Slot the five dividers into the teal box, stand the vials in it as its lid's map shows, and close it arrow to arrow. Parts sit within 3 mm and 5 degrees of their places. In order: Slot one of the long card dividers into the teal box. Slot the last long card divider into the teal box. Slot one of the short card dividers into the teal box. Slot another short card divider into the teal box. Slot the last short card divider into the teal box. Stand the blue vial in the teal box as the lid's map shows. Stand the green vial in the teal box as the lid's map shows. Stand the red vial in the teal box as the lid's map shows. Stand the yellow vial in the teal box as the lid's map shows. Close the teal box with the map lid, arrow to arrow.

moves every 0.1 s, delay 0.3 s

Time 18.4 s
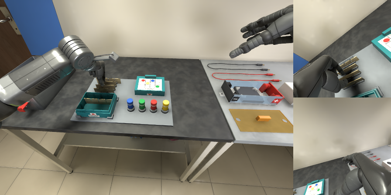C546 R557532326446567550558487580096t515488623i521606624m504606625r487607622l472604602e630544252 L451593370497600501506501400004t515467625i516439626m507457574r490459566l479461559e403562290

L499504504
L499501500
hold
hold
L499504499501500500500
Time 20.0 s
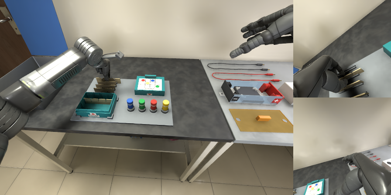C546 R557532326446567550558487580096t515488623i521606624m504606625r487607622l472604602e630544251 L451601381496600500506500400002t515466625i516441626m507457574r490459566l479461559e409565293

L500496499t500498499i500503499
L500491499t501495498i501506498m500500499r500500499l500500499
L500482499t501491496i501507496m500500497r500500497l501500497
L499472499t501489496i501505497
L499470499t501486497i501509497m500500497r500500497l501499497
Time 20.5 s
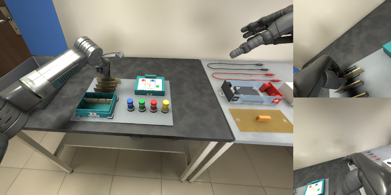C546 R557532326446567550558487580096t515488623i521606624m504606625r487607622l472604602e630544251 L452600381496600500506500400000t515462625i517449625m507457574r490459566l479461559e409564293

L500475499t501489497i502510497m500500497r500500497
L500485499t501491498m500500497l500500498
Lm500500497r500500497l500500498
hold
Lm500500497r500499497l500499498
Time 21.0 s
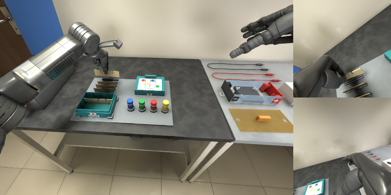C546 R557532326446567550558487580096t515488623i521606624m504606625r487607622l472604602e630544251 L452588381496600500505500400000t514459624i517447626m507456569r490460561l479460555e410559294

hold
L499499497t502490496m500500497l500499498
L499498493501499501500m500499498r499499498
L498496486e489499495
L498496472503498501500e478501489
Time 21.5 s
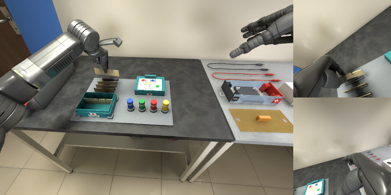C546 R557532326446567550558487580096t515488623i521606624m504606625r487607622l472604602e630544251 L452588381496600500506500400000t514459625i517448626m507456565r490459557l479459552e410559294

L496497459503497500500e470504483
L496498449504497501500e467506479
L496499444504496501500e469506478
L496500441504496501500e471505477
L496500443504496501500e475504478
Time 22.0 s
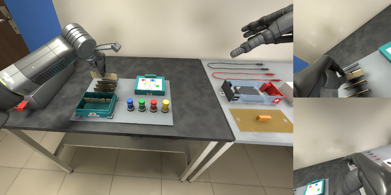C546 R557532326446567550558487580096t515488623i521606624m504606625r487607622l472604602e630544251 L450587364495600505510506401000t514459624i517448626m507456563r490458556l478459551e399560288

L496500446504497501500e479502480
L497501451503497501500t503490497m500499499r500499500l500499500
L497503463502497501500
L498503477
L499503490
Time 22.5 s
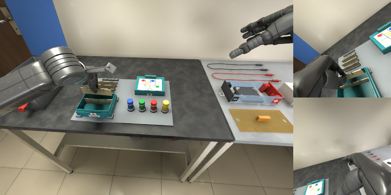C546 R557533326446567550558487580096t515488623i521606624m504606625r487607622l472604602e630544252 L449588341493599512515513402000t515459624i517448626m507455563r490458556l478459551e386563278

L500501496
hold
hold
hold
L500498500500501500500
L500499500500502500500
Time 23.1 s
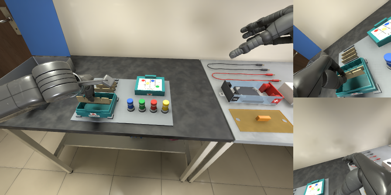C546 R557533326446567550558487580096t515488623i521606624m504606625r487607622l472604602e630544252 L448589335492599513517514402000t515459624i517448626m507455562r490457556l478458551e385563276

L500499500500502500500
L499501499
L499502499
L500503499
L501502499
L502501499
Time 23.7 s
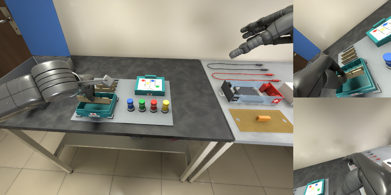C546 R557533326446567550558487580096t515488623i521606624m504606625r487607622l472604602e630544252 L448589336492599513515514402000t515459624i517448626m507455562r490457556l478458551e384564275

L501502499500500499500
L499503499500500497500
L498505499500500496500
L498506499t504489497
hold
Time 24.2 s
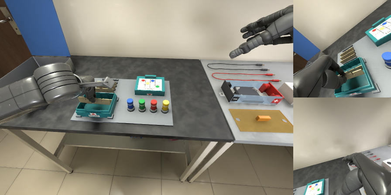C546 R557533326446567550558487580096t515488623i521606624m504606625r487607622l472604602e630544252 L449591336493599512515513402000t515459624i517448626m507455562r490457556l478458551e384565275

L499501499
hold
hold
L500503500
L500507500
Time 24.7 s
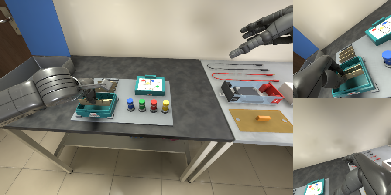C546 R557533326446567550558487580096t515488623i521606624m504606625r487607622l472604602e630544252 L448593335496599512515513402000t515459625i517447626m507455562r490457556l478458551e383566273

L500511499
L500512499
L500512499
L500510499
hold
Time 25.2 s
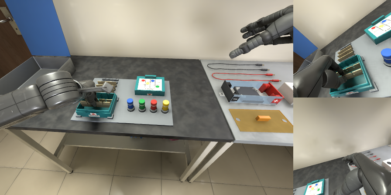C546 R558533326446567550558487580096t515488623i521606624m504606625r487607622l472604602e630544252 L448597336496599512515513402000t515459625i517447626m507455562r490457556l478458551e383567273

L500501499
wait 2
Lt502495498i500505498
Lt500501500i500501500
Li500499500
Lt500501500i500499500
L499500499t500502500i500498500
Lt501502500i500496500
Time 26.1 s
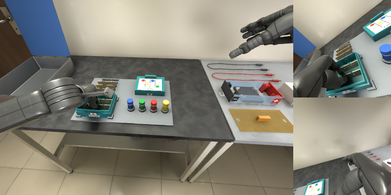C546 R557533326446567550558487580096t515488623i521606624m504606625r487607622l472604602e630544252 L448600335496599512515513402000t515460625i517446626m507455562r490457556l478458551e383569272

Lt501507499i499489499m500501504r500501502l501502502
Li498486499m500501506r500502506l500501502
Lt500504500i499492498m500500506r500500505l501502506
Li499499500m500499504r500501503l500500504
L500499499t499503501m500500502r500500502l500500502
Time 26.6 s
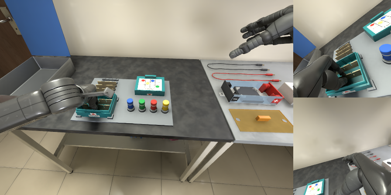C546 R557533326446567550558487580096t515488623i521606624m504606625r487607622l472604602e630544252 L448600335496599512515513402001t515465624i517442626m507455565r490458558l478459552e383569272

Li500503500m500500502r500500502l500500502
L500499500i500502500m500500502r500500502
L499499501t499504501m500500502r500500502
Lr500500502l501500501
Lt499503500m500500502r500500502
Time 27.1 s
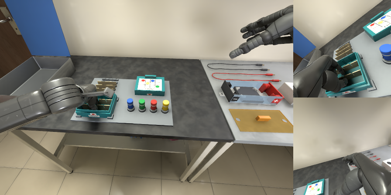C546 R557533326446567550558487580096t515488623i521606624m504606625r487607622l472604602e630544252 L448600336496599512515513402004t515466624i516438625m507455570r490459563l478460557e383569272

L500496499r500501501l500500501
L500490499m499501501r500501501l500501501
L500483500m499501501e500490503
L500479502t500499500m500501501
L500480511499501499500
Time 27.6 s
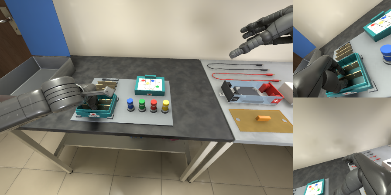C546 R558533326446567550558487580096t515488623i521606624m504606625r487607622l472604602e630544252 L448599336496599512515513402007t515469624i516439626m506455573r490460566l478461559e383568273

L501484524498502499500t501498500
L502490539496503499500
L503495549495503499500
L503497554495504498500
L503498555496504498500e527495524
